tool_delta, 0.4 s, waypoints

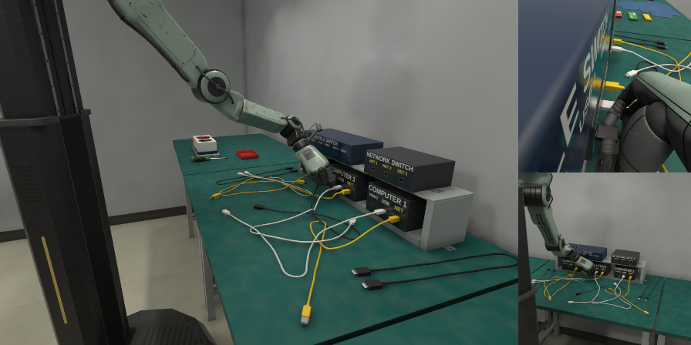R 254 369 1010, 47 88 12, 15 5 -99, 3, tips 16 41 127, 24 73 132, 8 54 75, -13 52 67. Base. Camera 1211, -1 30 95, 100 2 0

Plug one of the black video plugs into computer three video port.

R498500500495500494503t500498500i500501500m500500500r500500500 B500500500
